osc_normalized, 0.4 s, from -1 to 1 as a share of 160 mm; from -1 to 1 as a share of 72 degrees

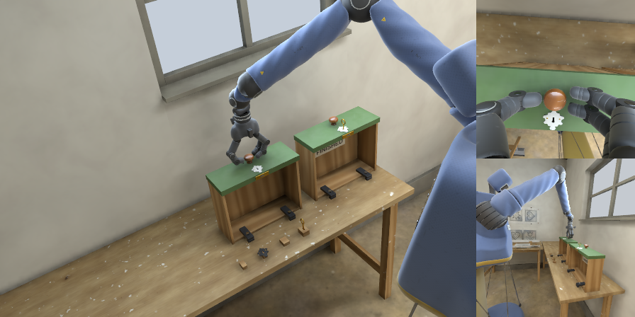R 846 68 296, 0 0 -100, -24 -97 0, 44, tips 0 -34 159, 15 32 160, -15 32 160. Base. Camera -236 947 1268, 65 -50 -57, -68 -72 -15

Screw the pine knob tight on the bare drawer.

[-0.002, -0.003, -0.001, -0.003, 0.001, 0.575, 0.43, 0.000, 0.000, 0.000, 0.000, 0.000, 0.000, 0.000, 0.000, 0.000, 0.000, 0.000, 0.000]
